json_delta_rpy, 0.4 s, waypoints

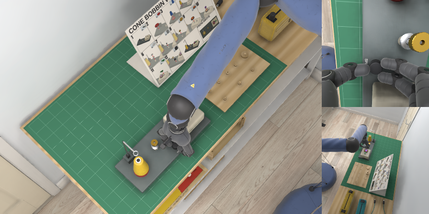R 790 -2 878, 4 2 -100, 89 -46 3, 18, tips 0 -22 159, 15 20 161, -15 16 160. Base. Camera 603 506 2366, 18 -39 -90, -95 -30 -6

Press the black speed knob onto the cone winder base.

{"arm": {"position": {"x": 0.0, "y": -0.8, "z": 2.0}, "rotation": {"roll": 0.1, "pitch": 0.0, "yaw": 0.0}, "grip": 0.19, "thumb": {"thumb_x": 0.0, "thumb_y": -4.7, "thumb_z": 0.0}, "index": {"index_x": 0.0, "index_y": 5.9, "index_z": 0.0}, "middle": {"middle_x": 0.0, "middle_y": 8.2, "middle_z": 0.0}}}
